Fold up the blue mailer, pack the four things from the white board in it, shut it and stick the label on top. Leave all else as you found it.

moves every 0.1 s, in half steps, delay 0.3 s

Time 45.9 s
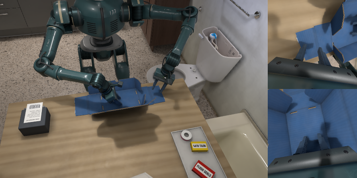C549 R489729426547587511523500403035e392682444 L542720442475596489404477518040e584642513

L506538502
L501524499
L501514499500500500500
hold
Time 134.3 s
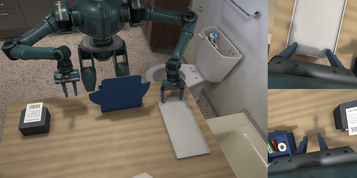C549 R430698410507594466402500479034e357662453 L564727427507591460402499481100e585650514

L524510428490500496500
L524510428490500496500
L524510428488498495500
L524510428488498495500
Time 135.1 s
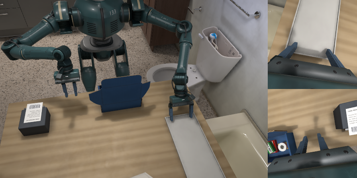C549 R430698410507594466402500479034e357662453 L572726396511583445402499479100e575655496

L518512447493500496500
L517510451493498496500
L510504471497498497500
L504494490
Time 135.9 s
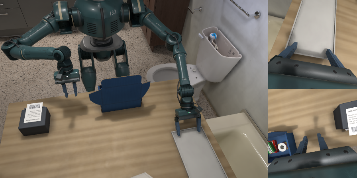C549 R430698410507594466402500479034e357662453 L578726376513577437402499479100e562664483

L499474504
hold
hold
hold
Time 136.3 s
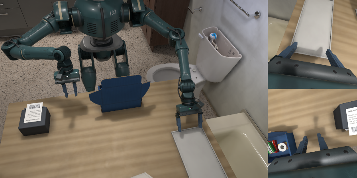C549 R430698410507594466402500479034e357662453 L578717377514577437402500478100e565658485

R540500527493500499494 L500464500500500500460
R580502558489500498500 L496430502501504501460e512460508
R598502571486500498500 L481420515507524504460e516456515
R596502569486500495500 L464434532515546508460e521472521
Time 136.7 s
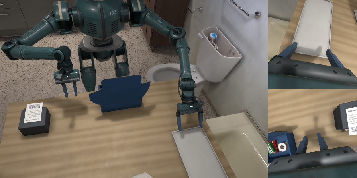C549 R430698410507594466402500479034e357662453 L578716378514577438402500478100e566657485

R595508565486500495500 L446458543515564513467
R585516554487500497500 L438476549512576516500
R557540529491500498500 L434488553504580520500
R526560501 L434490553496580523500
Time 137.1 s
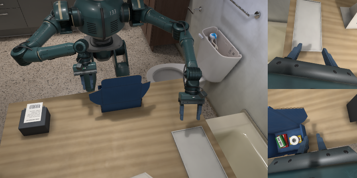C549 R451698424509589456402500479028e370664445 L572700382497581441400497501065e569650489

R507546493 L434490553487578526500
L434490553479576530500
R500502500 L435490555471572533500
L434490553464566535500
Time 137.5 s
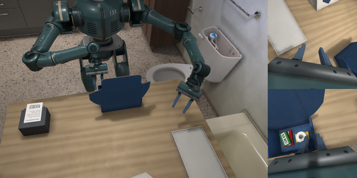C549 R461707429510587451402500479028e383670442 L559696393456578456418485555046e572654492

L435490552458560538500
L439492550455552538500
L464494532472530526500
hold
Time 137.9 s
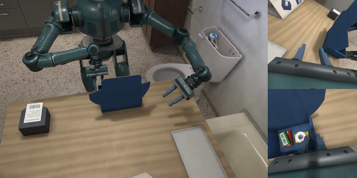C549 R461708429510587451402500479028e383671442 L545694405421554472460488591046e573662494

L497500500499502501500
hold
hold
R500516494500500500495
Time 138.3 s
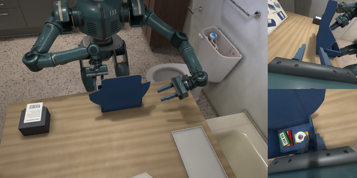C549 R461708429510587451402500479028e383671442 L538693410409537480479500598046e572669495

R501534490
R501542487500500500495e498512506 L500500500
R501538490e496508504 L497500500
R500524494500500500495 L479500497
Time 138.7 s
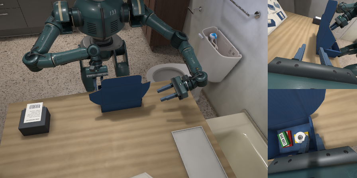C549 R461710428510587451402500479023e383671442 L538693410409537480479500598046e572669495

L457500494
R500500500500500500496 L442500496
L442500505
R501498501500500500497 L450500523
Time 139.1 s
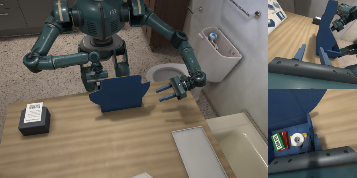C549 R461717426510587451402500479013e382673443 L535693410409537480479500598046e572669495

L460500539
L455500538
L446500524
L438500509500502500500
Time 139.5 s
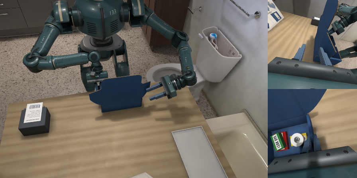C549 R461717426510587451402500479009e382673443 L524693413409537480479500598046e574671498

L435502501e494498489
R504498501500498500505 L433502491
L441500488
L463500491
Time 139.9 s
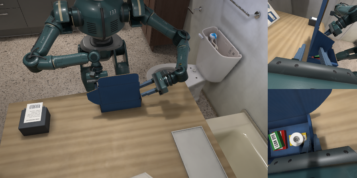C549 R461717426510587451402500480010e382673443 L513693417409538481479500598046e577672503

hold
hold
hold
R500500500
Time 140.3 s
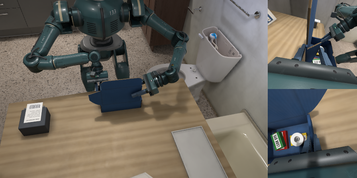C549 R461717426509587451402499480009e382673443 L503693416409538481480500598046e574672499

hold
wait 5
R500500500500498500537 L503502500500500500462
R500494503
R498466509500498500500
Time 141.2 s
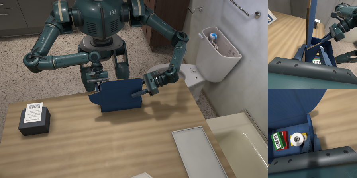C549 R461717426510587451402500480009e382673443 L503693416409537481479500598046e574672499

R489436512501490499500
R469436496504462496500 L500498500
R449454479505434494500
R440468468501422490500e359464565
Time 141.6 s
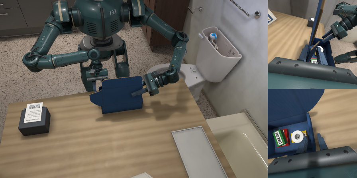C549 R461712428511587452402500478038e382672443 L504693416409537481480500598024e574672499

R443478468496422486500e378470574
R453482466492428482500e405482571 L500500500500500500497
R462484461490434478500 L500500500
R469486456490440478500
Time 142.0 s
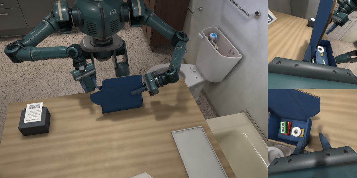C549 R451702423536586465423506437046e361665451 L503693416409537481479500598010e574672499

R479486449489442474500
R492484440488442468500
R499484432489444464500e537554477
R507486434489450461500e557566465
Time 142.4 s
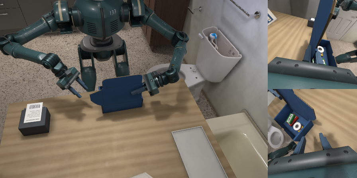C549 R443699415562577483462510408046e346662463 L503693416409538481479500598010e574672499

R513490437489458458500
R517488435489462458500
R535490451491472468500
R562494475493484481500
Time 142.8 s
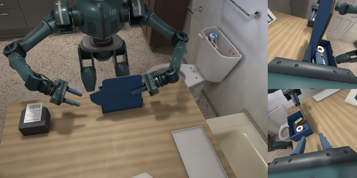C549 R443696401583555506502508400046e352672459 L503693416409538481480500598010e574672499

R575496500497494492500
R569498516
R549500533
R530502551
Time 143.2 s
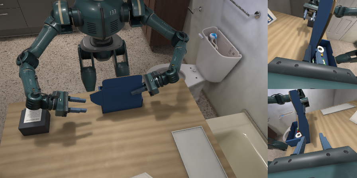C549 R453694392591538520521500402046e370678450 L503693416409538481480500598010e574672499

R522502554
R534500555
R552500547
R559500533
